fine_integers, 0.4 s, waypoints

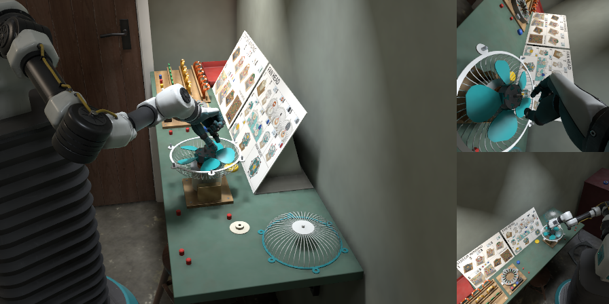R 430 -390 176, 33 -36 -87, 76 65 2, 16, tips 15 25 124, 15 69 125, 6 43 72, -10 41 65, -21 39 59. Base. Camera -333 -1347 848, 56 66 -50, 76 -65 -1
42984,-39034,17615,11235,24043,-2653,1586,1505,2533,12400,1508,6894,12544,639,4343,7189,-968,4085,6501,-2150,3888,5853,0,0,0

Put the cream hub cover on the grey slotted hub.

42812,-39229,20351,14511,22367,-3420,1574,1430,2565,12402,1501,6780,12539,637,4344,7392,-967,3984,6585,-2150,3918,5959,-4,14,0
